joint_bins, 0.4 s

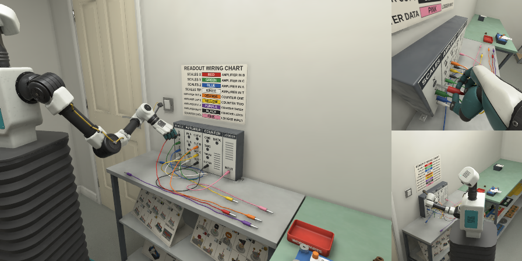R joints 19 26 88 -19 -97 114, 468 -528 179, 42 -20 -89, -43 -90 0, 3, tips 18 34 107, 19 58 108, 7 45 63, -10 43 56, -22 42 51. Torso joints 421. Base. Camera -756 -965 595, 93 23 -28, 23 -97 -2

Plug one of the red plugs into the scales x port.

136 126 116 125 132 128 0 128 128 128 128 128 128 128 128 128 128 128 128 128 128 128 128 128 128 128
